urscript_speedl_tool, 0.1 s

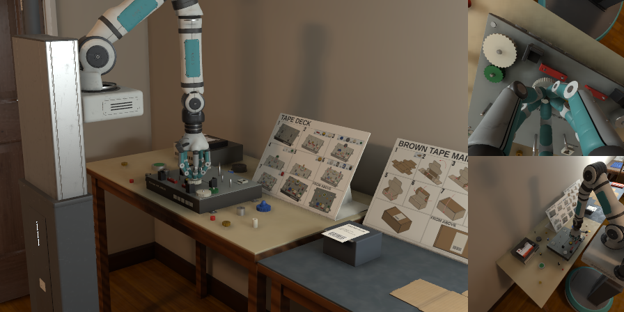R -135 589 1925, 0 100 0, -20 0 98, 12, tips 0 -12 145, 13 -5 145, 9 11 146, -9 12 145, -15 -5 146. Base. Camera 1484, 0 26 96, 100 0 0

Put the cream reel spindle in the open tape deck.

speedl(in_tool([-0.003, -0.002, 0.026, 0.00, 0.00, 0.00]), a=5)
rq_move(255)
set_thumb([0.000, 0.000, 0.000])
set_index([0.000, 0.000, 0.000])
set_middle([0.000, 0.000, 0.000])
set_ring([0.000, 0.000, 0.000])
set_little([0.000, 0.000, 0.000])
set_base([0.000, 0.000, 0.00])
